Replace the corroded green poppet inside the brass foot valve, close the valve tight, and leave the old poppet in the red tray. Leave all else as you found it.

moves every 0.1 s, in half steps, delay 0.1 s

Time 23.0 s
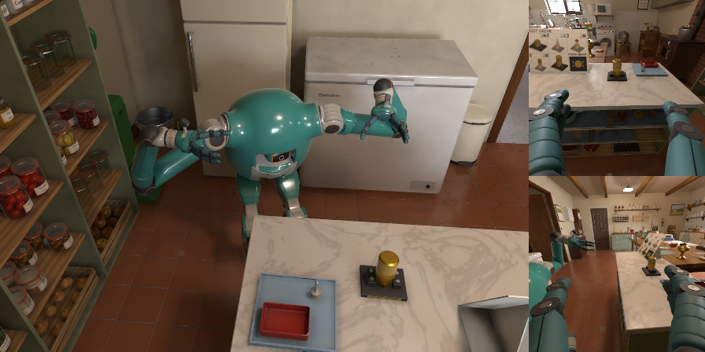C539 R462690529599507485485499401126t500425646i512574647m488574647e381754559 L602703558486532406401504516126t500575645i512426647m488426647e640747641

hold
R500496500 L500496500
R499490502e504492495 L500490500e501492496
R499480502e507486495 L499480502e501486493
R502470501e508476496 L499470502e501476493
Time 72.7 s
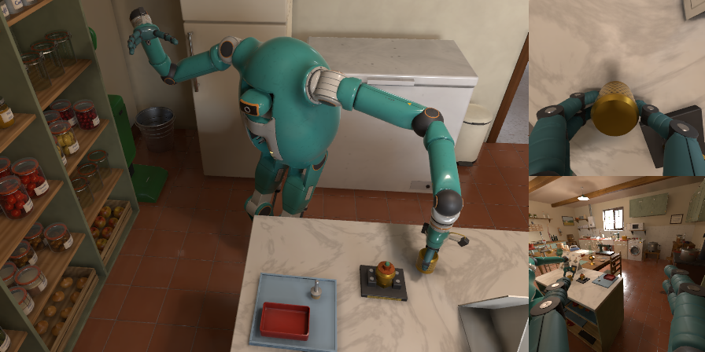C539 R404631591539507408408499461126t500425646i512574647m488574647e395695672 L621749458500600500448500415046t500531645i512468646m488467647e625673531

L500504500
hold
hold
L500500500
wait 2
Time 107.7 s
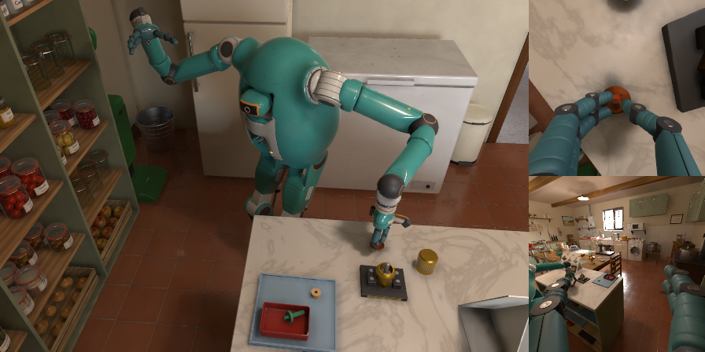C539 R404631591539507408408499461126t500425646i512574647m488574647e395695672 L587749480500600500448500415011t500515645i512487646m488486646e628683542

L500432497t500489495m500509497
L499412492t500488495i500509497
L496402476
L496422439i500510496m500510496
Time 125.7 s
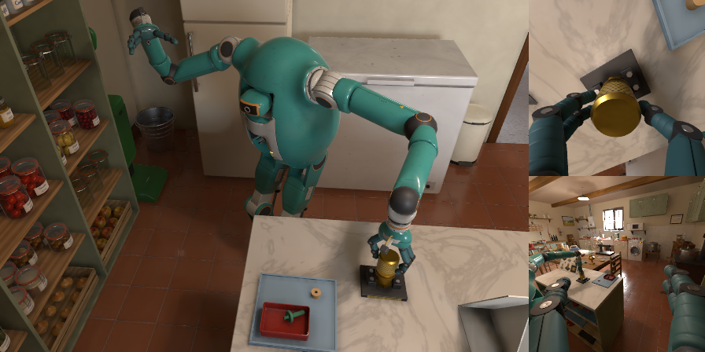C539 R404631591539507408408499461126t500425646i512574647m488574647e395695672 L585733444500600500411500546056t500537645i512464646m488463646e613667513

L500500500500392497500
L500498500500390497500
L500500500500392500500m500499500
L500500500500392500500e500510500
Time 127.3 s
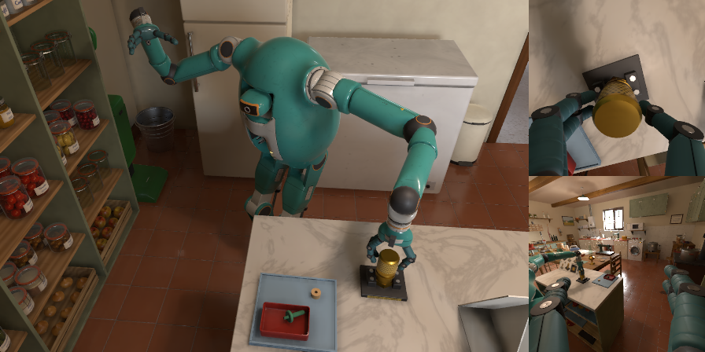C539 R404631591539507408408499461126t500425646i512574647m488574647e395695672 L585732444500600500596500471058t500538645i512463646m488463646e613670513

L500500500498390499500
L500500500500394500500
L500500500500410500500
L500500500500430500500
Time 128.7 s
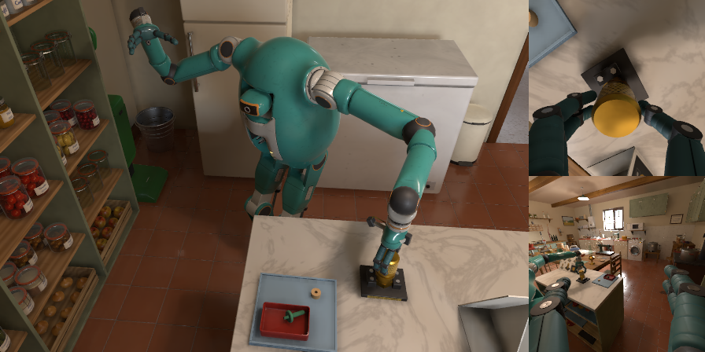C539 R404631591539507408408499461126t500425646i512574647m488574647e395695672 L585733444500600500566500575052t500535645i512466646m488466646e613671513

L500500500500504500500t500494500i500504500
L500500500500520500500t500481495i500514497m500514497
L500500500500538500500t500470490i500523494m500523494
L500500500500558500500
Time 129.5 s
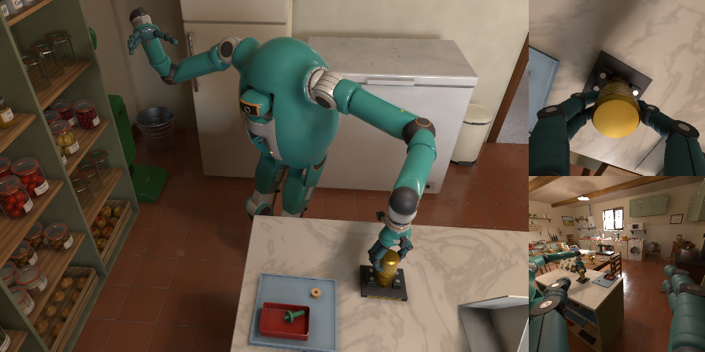C539 R404631591539507408408499461126t500425646i512574647m488574647e395695672 L585733444500600500599500512047t500532645i512469646m488468646e613670513

L499500502500608500500t500480495i500515497m500515497
L497500500500608500500t500481495i500514497
L499500502502608501500t500482495i500513497m500513497
L499500502502610501500i500512497
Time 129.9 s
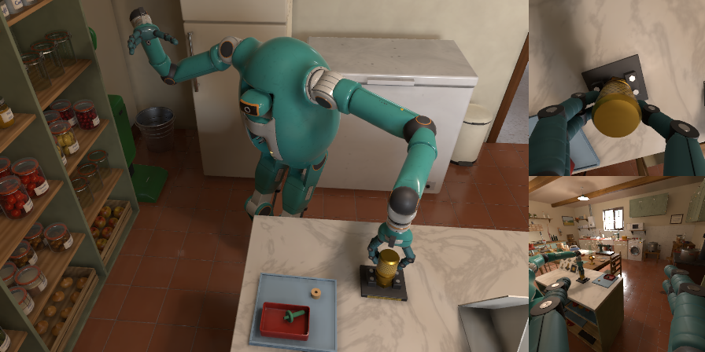C539 R404631591539507408408499461126t500425646i512574647m488574647e395695672 L585733444500600500576500436047t500533645i512469646m488469646e613669513

L499500502500610500500t500483496m500512498
L499500502500608500500
L499500502502608501500e500504500
L499500502502608501500
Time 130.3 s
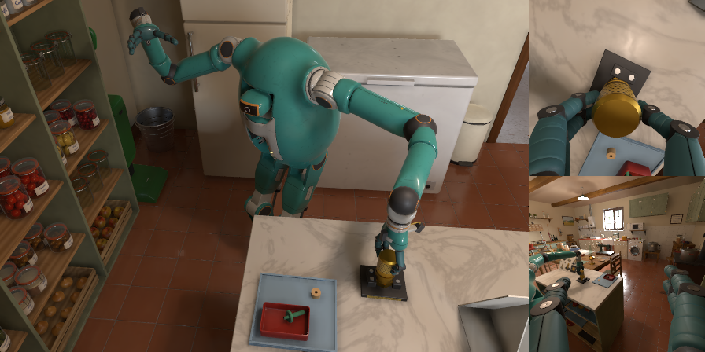C539 R404631591539507408408499461126t500425646i512574647m488574647e395695672 L585733444500600499504499400047t500533645i512469646m488468647e613668513

L499500502502610501500i500511498
L500500503502610501500
L500502503500608500500t500484496
L500502503500608500500
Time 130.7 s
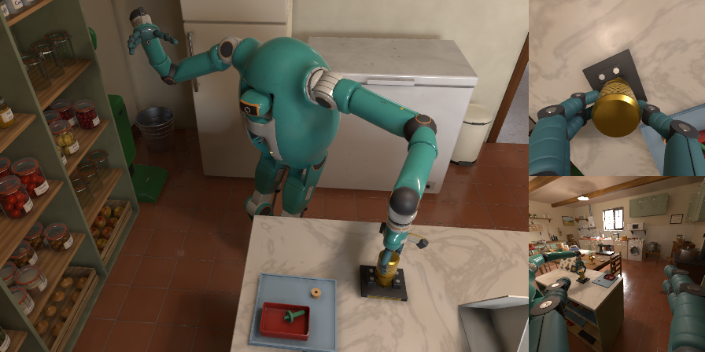C539 R404631591539507408408499461126t500425646i512574647m488574647e395695672 L585733443500600499429499430047t500533645i512469647m488468647e613668513

L500500503501608498500
L500502503501608498500
L500502503502610501500
L500500503502610501500
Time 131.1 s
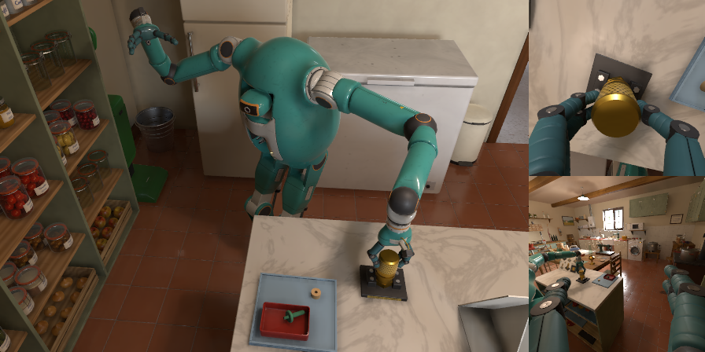C539 R404631591539507408408499461126t500425646i512574647m488574647e395695672 L585733444500600499400500505047t500533645i512469647m488468647e613667513

L502502501500608500500e502504501
L502502501500608500500
L502502501500608500500
L502502501501610498500
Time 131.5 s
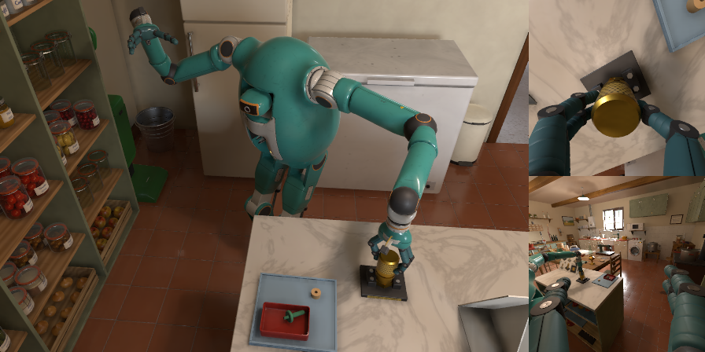C539 R404631591539507408408499461126t500425646i512574647m488574647e396695672 L585733444500600499437500577047t500533645i512469647m488468647e613667513

L502500501500606500500
L502502501502590501500
L502502501502570501500
L503500500500550500500
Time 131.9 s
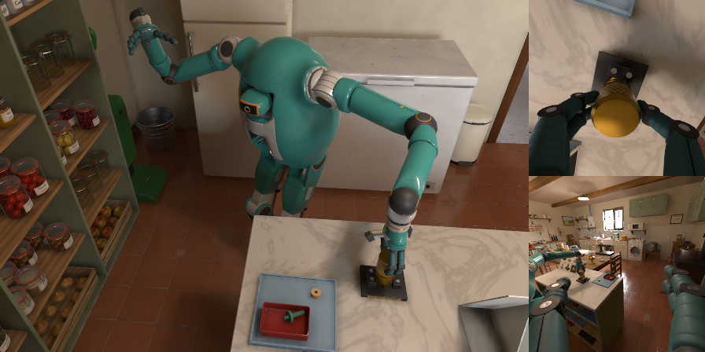C539 R404631591539507408408499461126t500425646i512574647m488574647e396695672 L585733444500600500505500600047t500533645i512469647m488468647e613666513

L501500498500532500500
L500500500500516500500
hold
hold
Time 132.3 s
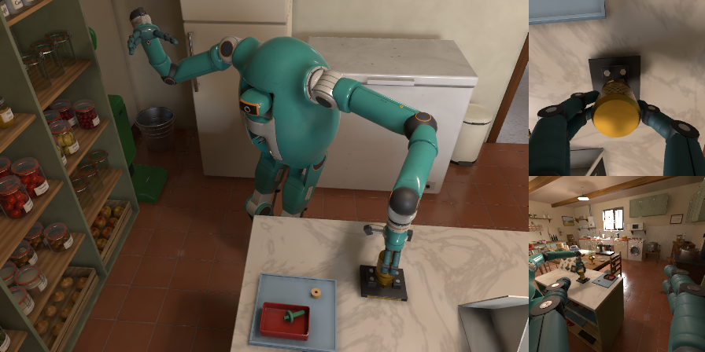C539 R404631591539507408408499461126t500425646i512574647m488574647e396695672 L585733444500600500525501597047t500533645i512469647m488468647e613666513

hold
Lt500492499i500506499m500506499
L500500500500496500500t500501500i500501500m500501500
L500500500500480500500t500502500i500498500m500499500e500508500
L500502500501462498500t500502500i500497500m500497500
L500502500501442498500t500503500i500496500m500496500
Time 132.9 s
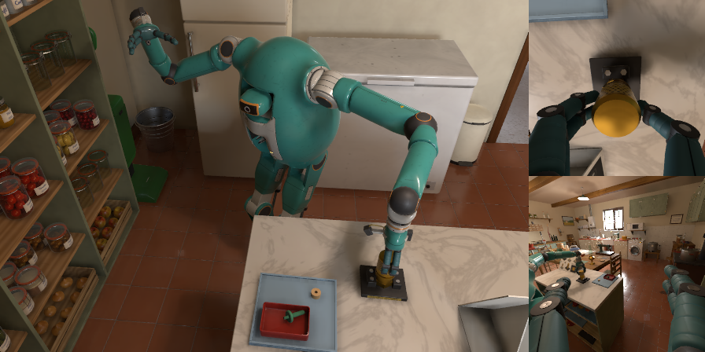C539 R404631591539507408408499461126t500425646i512574647m488574647e396695672 L585733444500600500515500599051t500535645i512467647m488466647e613667513

L500498500500424500500t500503500i500496500m500496500
L500498500500408500500
L500500500498398499500i500498500
L500500500498392499500
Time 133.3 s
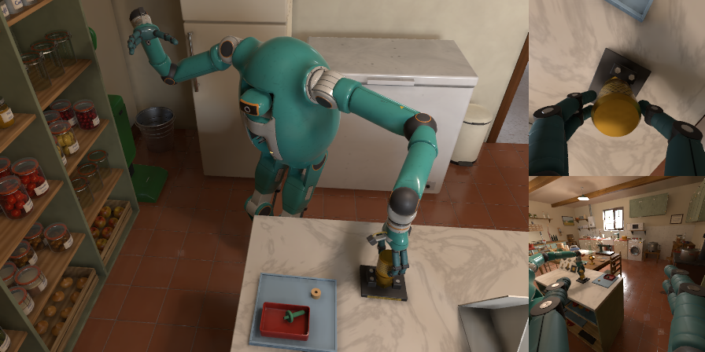C539 R404631591539507408408499461126t500425646i512574647m488574647e395695672 L585733444500600500455500589058t500538645i512463647m488463647e613667513

L500500500500392500500
L500500500500392500500e500508500
L500498500498390499500
L500500500498390499500
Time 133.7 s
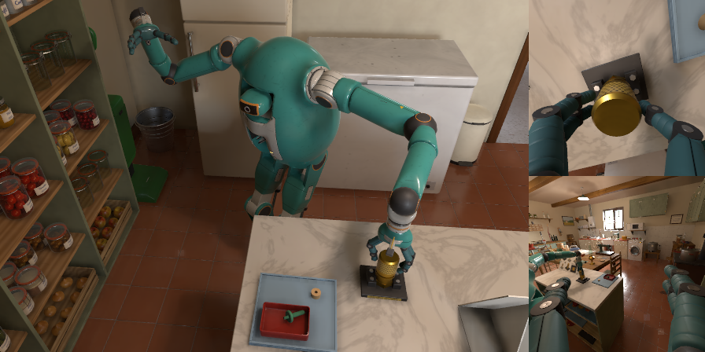C539 R404631591539507408408499461126t500425646i512574647m488574647e396695672 L585733444500600500404500527058t500538645i512463647m488462647e613667513

L500500500500392500500
L500500500500392500500
L500498500500392500500
L500500500500390500500
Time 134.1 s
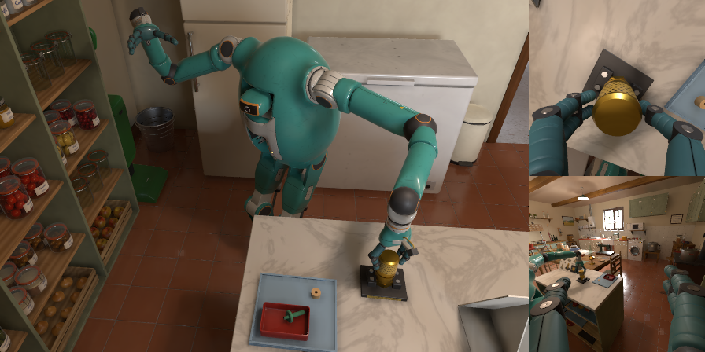C539 R404631591539507408408499461126t500425646i512574647m488574647e396695672 L585733444500600500415500447058t500538645i512463647m488462647e613667513

L500500500500390500500e500508500
L499500502498392499500
L499500502500392497500
L500500500500392500500
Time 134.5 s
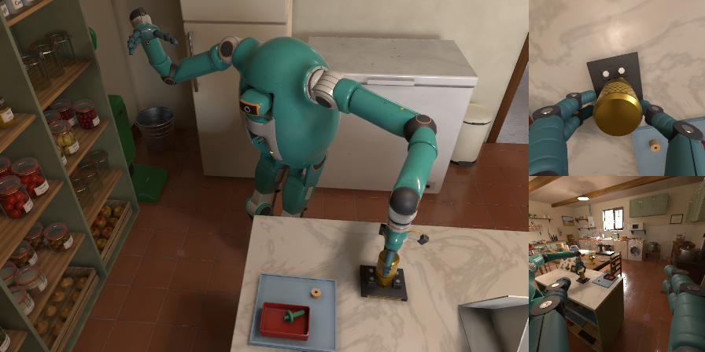C539 R404631591539507408408499461126t500425646i512574647m488574647e395695672 L585733444500600499482499402058t500538645i512463647m488462647e613668513

L501500498500392500500
L500500500500390500500
L500500500500390500500e500510500
L500500500500392500500
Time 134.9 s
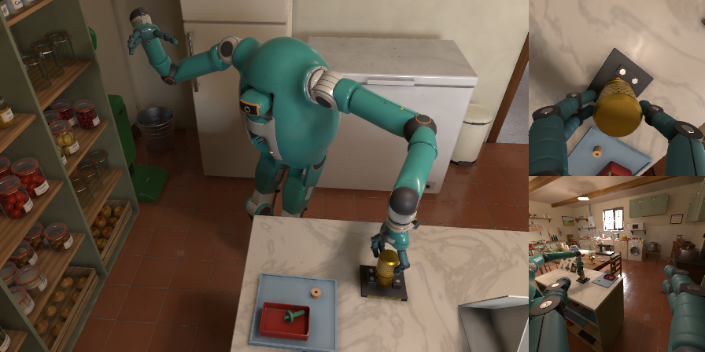C539 R404631591539507408408499461126t500425646i512574647m488574647e395695672 L585733444500600500561500421058t500538645i512463647m488462647e613669513

L500500500500392500500
L500498500500392500500
L500502500501390498500
L500500500501390498500
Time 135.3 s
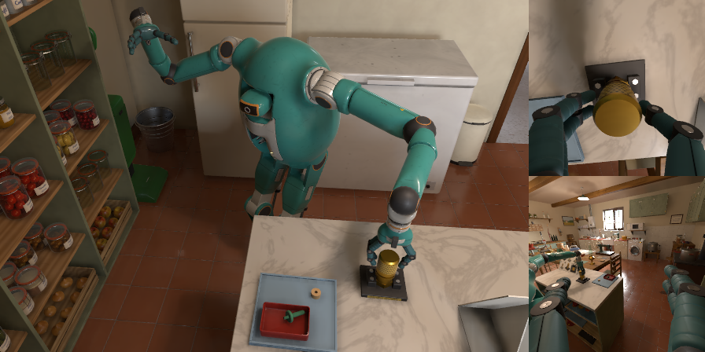C539 R404631591539507408408499461126t500425646i512574647m488574647e395695672 L585733444499600500600500492058t500538645i512463647m488462647e613670513

L500500500498396499500e502508504
L500500500498410499500
L500500500500428500500
L500500500500450500500
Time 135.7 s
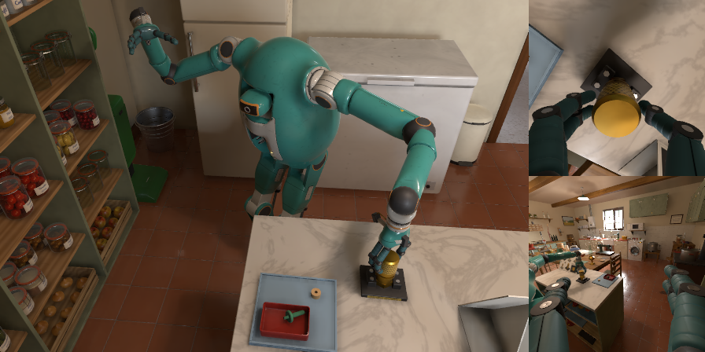C539 R404631591539507408408499461126t500425646i512574647m488574647e395695672 L585733444500600500579500561058t500538645i512463647m488462647e613671513

L500500500500468500500
L500500500500484500500
hold
hold
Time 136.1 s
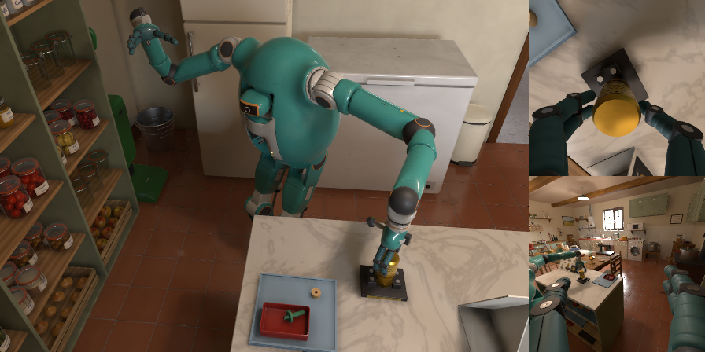C539 R404631591539507408408499461126t500425646i512574647m488574647e395695672 L585733444500600500565500576058t500538645i512463647m488462647e613671514

Lt500496500i500504500m500504500
Lt500495500i500505500m500505500
L500500500500502500500t500495500i500505500m500505500
L500500500500506500500t500496500i500505500m500505500
L500500500500520500500t500492499i500506499m500506499
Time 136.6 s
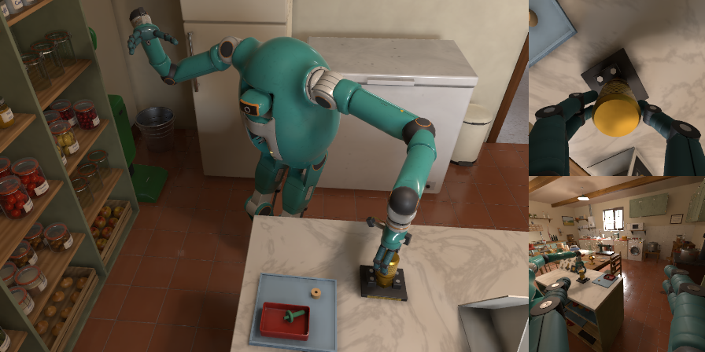C539 R404631591539507408408499461126t500425646i512574647m488574647e395695672 L585733444500600500566500575051t500535645i512467647m488466647e613671514

L500500500500538500500t500480495i500514497m500514497
L500500500500558500500t500472490i500520494m500521494
L500500500500576500500t500476492i500518495m500518495
L498500499502592501500t500477493m500519496
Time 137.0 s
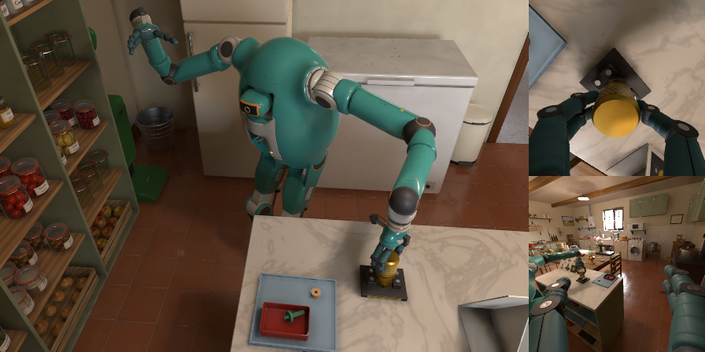C539 R404631591539507408408499461126t500425646i512574647m488574647e395695672 L585733444500600500588500548047t500532645i512469646m488468646e613670514

L498500499502604501500t500480494i500516496m500517496e498500499
L498500499500608500500t500481495i500515497m500516497
L497500500500608500500t500482495i500514497m500515497
L497500500500608500500i500513497m500514497
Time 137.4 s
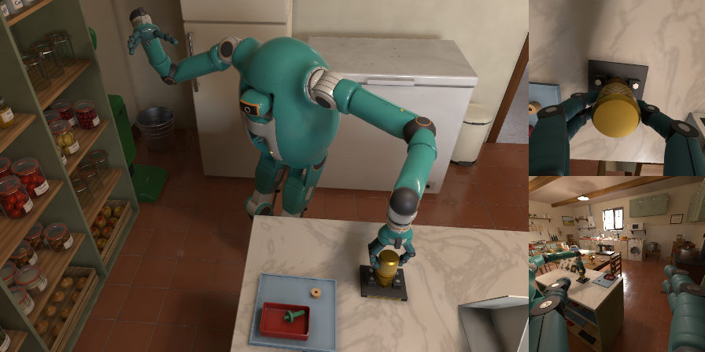C539 R404631591539507408408499461126t500425646i512574647m488574647e395695672 L585733444500600500596500472047t500533645i512469646m488468646e613669513

L497500500502610501500m500513497
L497500500502610501500t500482496
L497500500502610501500i500512498
L497500503502608501500
